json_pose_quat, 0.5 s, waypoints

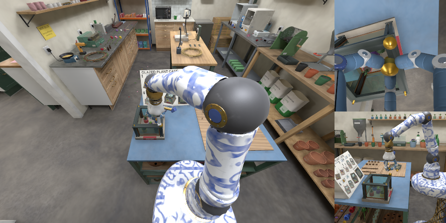R 403 206 1091, 0 0 -100, -70 71 0, 19, tips 0 -18 132, 15 8 132, -15 9 132. Base. Head 0 49. Camera 18 151 1605, 66 0 -75, 0 -100 0
{"arm": {"position": [0.403, 0.206, 1.091], "rotation": [0.001, 0.379, -0.925, -0.001], "gripper": 0.019, "thumb": [0.000, -0.018, 0.132], "index": [0.015, 0.008, 0.132], "middle": [-0.015, 0.009, 0.132]}, "base": [0.000, 0.000, 0.000], "head": [0.000, 0.849]}

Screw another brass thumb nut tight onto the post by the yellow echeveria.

{"arm": {"position": [0.403, 0.316, 1.101], "rotation": [-0.002, 0.635, -0.772, 0.000], "gripper": 0.004, "thumb": [0.000, -0.014, 0.130], "index": [0.007, 0.006, 0.127], "middle": [-0.007, 0.004, 0.127]}, "head": [-0.002, 0.849]}
